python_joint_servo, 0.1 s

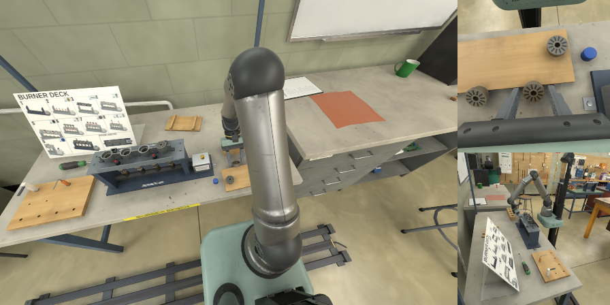R joints -10 30 -8 114 4 66 -2, 398 18 29, -48 -3 -87, -3 100 -2, 49. Torso joints 431. Base. Camera 5 135 635, 59 -12 -80, -20 -98 0
arm.servo_j([-0.166, 0.528, -0.140, 1.983, 0.063, 1.143, -0.036])
arm.gripper.move(0.049)
torso.move(0.431)
base.move(0.000, 0.000, 0.000)

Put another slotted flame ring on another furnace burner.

arm.gripper.move(0.009)
